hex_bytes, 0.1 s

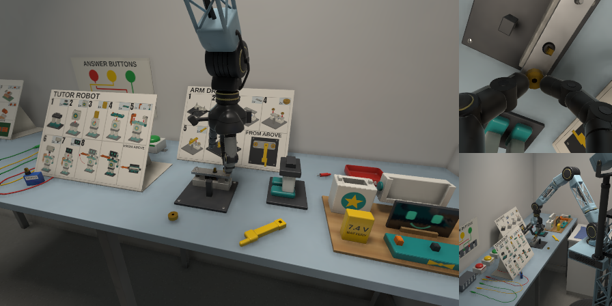R -5 279 553, 0 100 4, -20 -4 98, 11, tips 0 -19 175, 30 120 161, 0 15 175, -30 118 163. Base. Camera 369, 0 41 91, 100 0 0

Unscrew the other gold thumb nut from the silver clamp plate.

800800800816804599FFF800800800800800800800800800800800800800800800
